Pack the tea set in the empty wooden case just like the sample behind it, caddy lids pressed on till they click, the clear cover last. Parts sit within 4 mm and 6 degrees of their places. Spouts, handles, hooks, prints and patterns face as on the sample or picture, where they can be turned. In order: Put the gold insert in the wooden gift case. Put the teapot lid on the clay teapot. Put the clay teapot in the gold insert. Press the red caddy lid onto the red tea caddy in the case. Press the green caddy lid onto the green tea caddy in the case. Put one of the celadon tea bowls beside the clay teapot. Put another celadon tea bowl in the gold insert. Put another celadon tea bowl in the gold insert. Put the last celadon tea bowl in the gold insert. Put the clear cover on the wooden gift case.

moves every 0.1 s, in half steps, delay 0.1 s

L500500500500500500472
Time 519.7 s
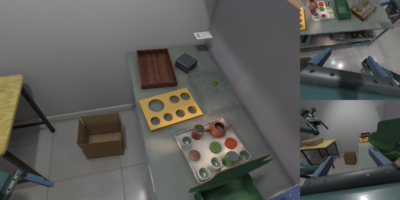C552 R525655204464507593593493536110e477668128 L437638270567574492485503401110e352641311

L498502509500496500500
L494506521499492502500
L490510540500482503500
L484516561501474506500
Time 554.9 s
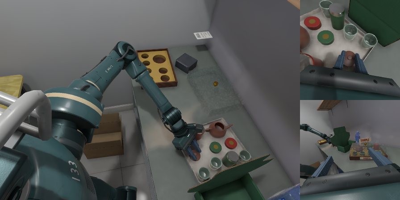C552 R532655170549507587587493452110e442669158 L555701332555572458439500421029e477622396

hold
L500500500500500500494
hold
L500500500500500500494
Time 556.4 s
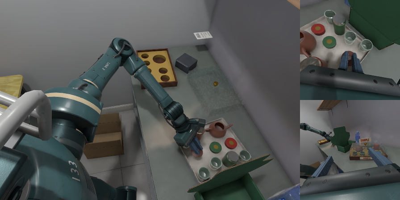C552 R532655170549507587587493452110e442669158 L556691333556572459441500419013e474618398

L554434547500474500500
L563454557500468500500
L566474560500464500500
L568488562502464500500e529496491
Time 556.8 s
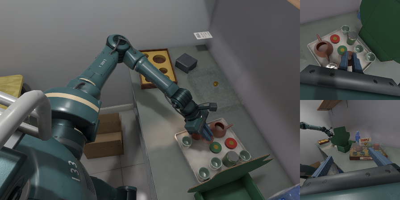C552 R532655170549507587587493452110e442669158 L567677343562572470456500410013e473615399

L565504558501466498500
L558514554500468498500
L543524543500476500500
L529526528500484500500
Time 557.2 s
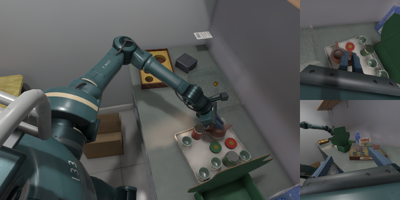C552 R532655170549507587587493452110e442668158 L580677355568572486480500402013e479616396

L515524513
L505516503
L500510500
hold
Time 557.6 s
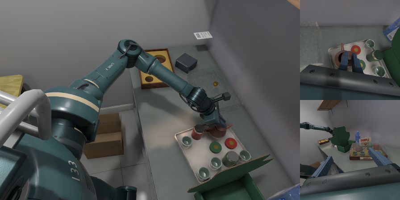C552 R532655170549507587587493452110e442668158 L584681359569572491487500401013e483618395

L500504500
hold
hold
hold
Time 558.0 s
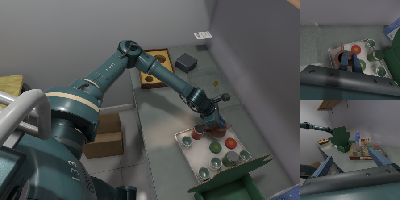C552 R532655170549507587587493452110e442668158 L584682359569572491487500401013e483618394

L503504512
L507510521502500500500
L507520519
L504526509
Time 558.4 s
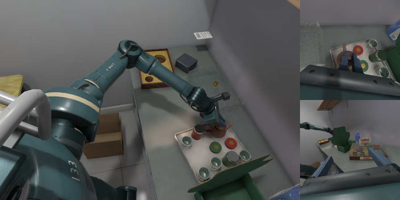C552 R532655170549507587587493452110e442668158 L585684362569572492487501401013e483618394

L501524504
L500518502
hold
hold
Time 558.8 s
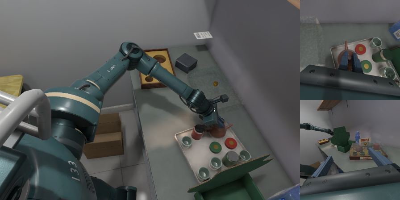C552 R532655170549507587587493452110e442668158 L585688363569572492487501401013e484620394

hold
L500502498500500500513
hold
hold
L500498500
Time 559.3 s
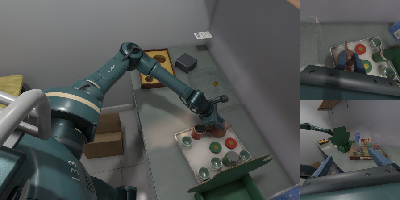C552 R532655170549507587587493452110e442668158 L585688363569572492487501401025e484620394

hold
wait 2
R500482500 L500486502500498500500
R502462501498504500500 L499472504500496500500
R505438503495512503500 L495470512500486502500
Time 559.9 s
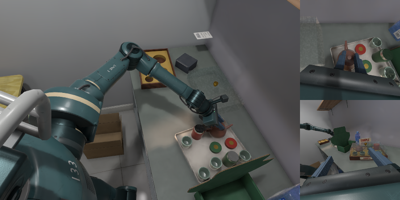C552 R532654170549507587587493452110e442668158 L585687363569572492487501401025e484620394

R509422502492520508500 L491478521501474506500
R511424504488528511500 L488482526499466506500
R514440505488532511500 L486488526499464506540e506490499
R514454505489534513500 L486492528500462508540e506490499
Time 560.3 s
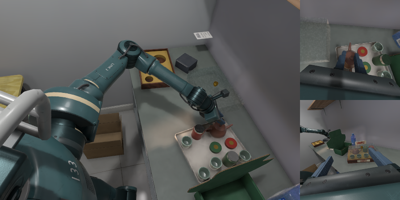C552 R533640170559515579580494441110e439664154 L583682366567574503504501400025e482618395

R515464503489534513500 L486492526498462509540
R513470503489534515500 L486496526497462507540
R513474503491534514500 L484496528497462507540
R513480503492534516500 L484496528497462507536
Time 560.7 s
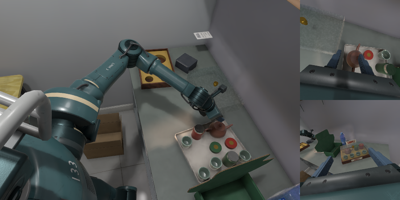C552 R536631171575528560564495423110e435658149 L580680372560578520531501405058e484617394

R511484502492534516500 L484496526497464507500
R511486502494536518500 L483498525497464507500
R511490502496536517500 L483498525496462507500
R511490502496534519500 L483498525495462505500
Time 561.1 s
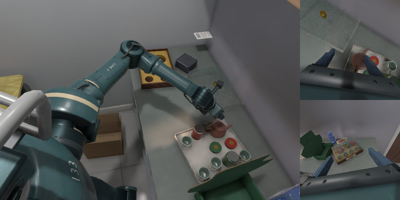C552 R539628172583541538543497410110e433648143 L576680378549581533555501417093e486617393

R509492502496534519500 L483498525495462505500
R507496503498534519500 L483500525495462505500
R507500503500534518500 L483498525495462505500
R507502503500532518500 L483498523495464505500
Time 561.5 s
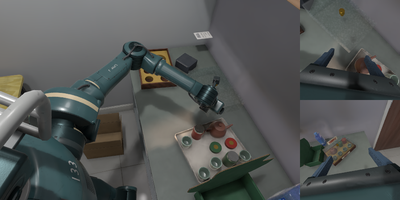C552 R541626172583553516520498402110e436634136 L573679383535584542576500436094e488618392

R505502503500530516500 L483498523495462503500
R502508501501524512500 L483500523495462503500
R502510500502516508500 L483500523493462504500
R502508500 L483500523492462502500e507492496
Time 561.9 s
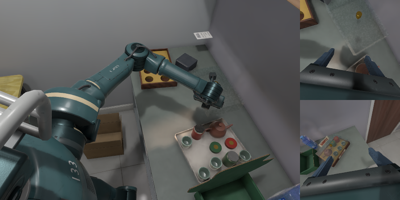C552 R542627173578563499499499400110e440614133 L569679388520586546591501459094e490618390

L482500521492464502500
L482498521494464501500
L482500519494462501500
R500500500 L482502521492462502500
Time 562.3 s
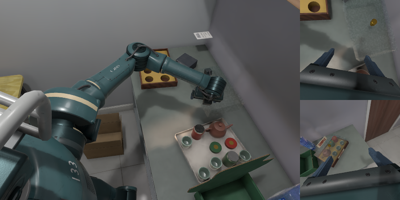C552 R542628173577564497496500400110e440611133 L565679392507589545599500485094e492617390

L484500520492464500500
L484498520492462500500
L484500518494462499500
L484502518494462499500
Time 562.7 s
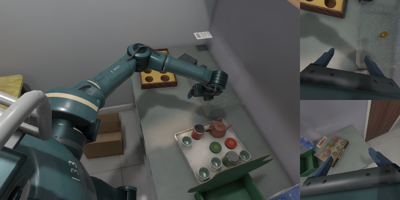C552 R542628173577564497496500400110e440611133 L562679396494592540599500513094e493617389

L484500518493462497500
L484500520493464497500
L484502520493464497500
L486502520493462497500
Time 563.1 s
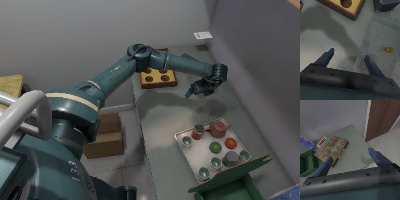C552 R542628173577564497496500400110e440611133 L558679400486593533592500540094e493618389

L486500518495462497500
L486500518495462495500
L488500517495462495500
L488500519495462495500
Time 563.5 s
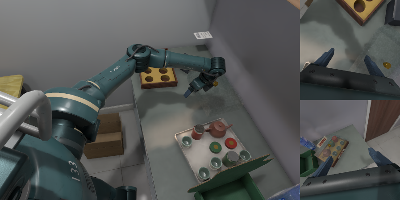C552 R542628173577564497496500400110e440611133 L555679404480595524577500563094e492618389

L488502517495464495500
L488502517495466495500
L489500515497468495500
L493500512497476497500
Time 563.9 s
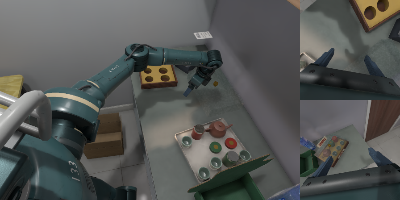C552 R542628173577564497496500400110e440611133 L552679408479597514557501582094e491618390

L494500510500484498500
L499500504500492498500
hold
L500500500
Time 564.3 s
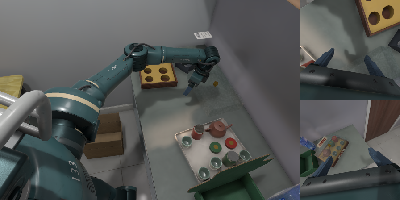C552 R542628173577564497496500400110e440611133 L551679410479597511546500589094e490618391

hold
B500499499
B502495490
B505488473
B508479454
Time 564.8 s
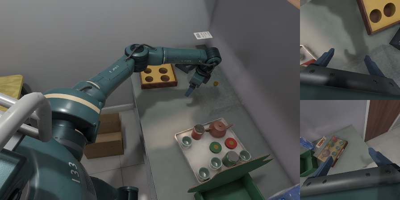C552 R541628170577564495494499400110e439611132 L554679407480597511547500588094e491618390

B510473442
B511470438
B511472441
B509477451
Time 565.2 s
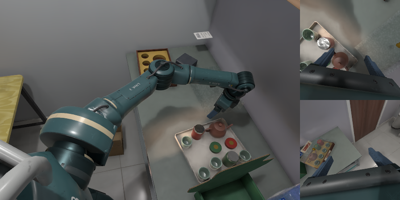C552 R526628141575564483478500403110e421611122 L579679372482597514562500579094e512619369

B506486468
B502494487
hold
hold
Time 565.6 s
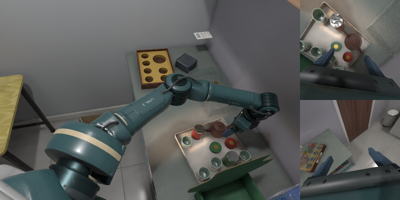C552 R517628128573564477470500405110e408611117 L588679355483597516568500574094e524619353

hold
hold
hold
L497502504500494500500
L498502508499488498500
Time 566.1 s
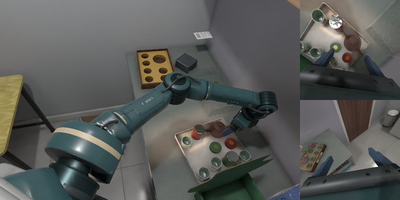C552 R517628129573564477470500405110e408611117 L588679356483597515568500574094e523618353

L494506515498480496500
L492510518497474495500
L491514521497470495500
L491516521498470496500
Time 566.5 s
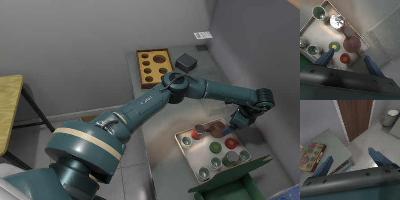C552 R517628129573564477470500405110e408611117 L587680358483598512557500582094e522619355

L494518515498478496500
L498516508499488498500
L500510504499494498500
L499506503
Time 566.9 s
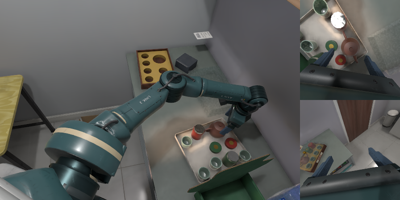C552 R517628129573564477470500405110e408611117 L585684361484598508543499590094e520620356

L498504501
hold
hold
hold
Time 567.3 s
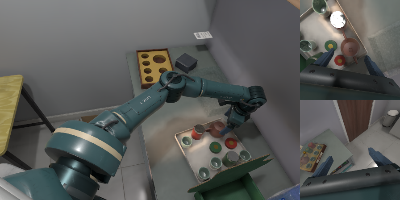C552 R517628129573564477470500405110e408611117 L585685362484598508542499591094e520620356

L495510503500498500500
L488522507
L486538508
L489548506499500503500
L496550502
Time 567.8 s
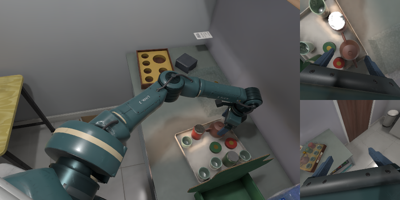C552 R517628129573564477470500405110e408611117 L583689363484598508541499591094e519621357

L498544501500500500500
L500532500
L499522498
L499512498
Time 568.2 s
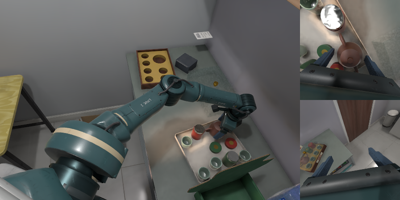C552 R517628129573564477470500405110e408611117 L583698363484598508541500591094e520624356

hold
hold
L502500499500500500460
L500500500500500500460
L500500500500500500460
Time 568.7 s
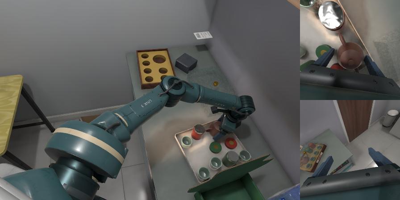C552 R517628129573564477470500405110e408611117 L583700363484598508541500591093e520625355

L501498502500500500460
L500500500500500500490
L500500500500500500490
L500500500500500500490
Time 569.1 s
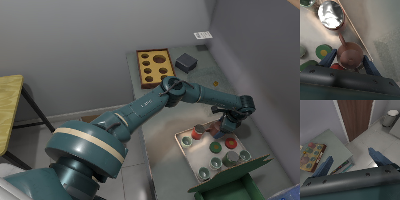C552 R517628129573564477470500405110e408611117 L583700363484598508541500591079e520625355

hold
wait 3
L500482500
L499462503
L498434505500504500500
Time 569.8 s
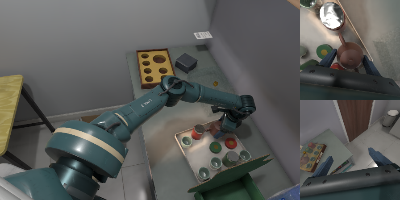C552 R517628129573564477470500405110e408611117 L583697363484598508541500591079e520624356

L499414510500512500500
L496402518500522500500
L495404525500530500500
L493416529500534500500
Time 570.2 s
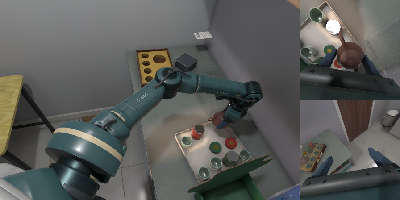C552 R517628129573564477470500405110e408611117 L582680366485598509552500586079e517619359

L494428531500536500500
L494440531500538500500
L496448530500538500500
L494454531502538499500
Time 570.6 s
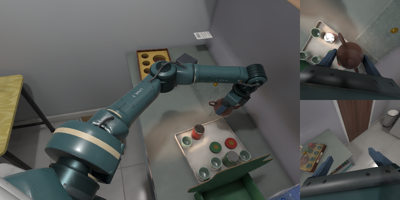C552 R517628129573564477470500405110e408611117 L581665372488598513573500569079e513614362

L494458531502536499500
L494462531500536500500
L496466530500536500500
L495468528500538500500
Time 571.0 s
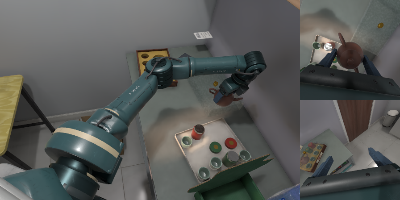C552 R517628129573564477470500405110e408611117 L580657379492598516588500547079e510612364

L495470528500538500500
L494472531500538500500
L494474531500536500500
L495474528502536499500
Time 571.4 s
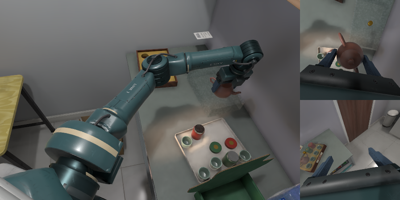C552 R517628129573564477470500405110e408611117 L578651385496598517598500521079e508611366

L495476528502538499500
L495478528500538500500
L494478531500536500500
L494480531500536500500
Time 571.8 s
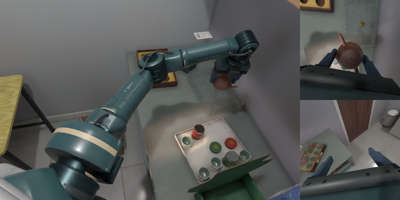C552 R517628129573564477470500405110e408611117 L577646391501598517600500493079e505610368

L495480528500538500500
L495482528500538500500
L495484528502536499500
L495486525502534499500
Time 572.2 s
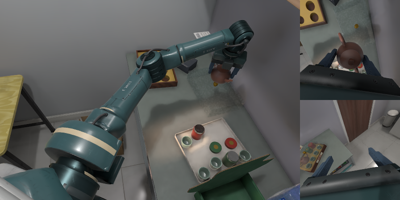C552 R517628129573564477470500405110e408611117 L576643397506599516594500467079e504609368

L496486523500532500500
L496490518500524500500
L497494511500516500500
L498496505
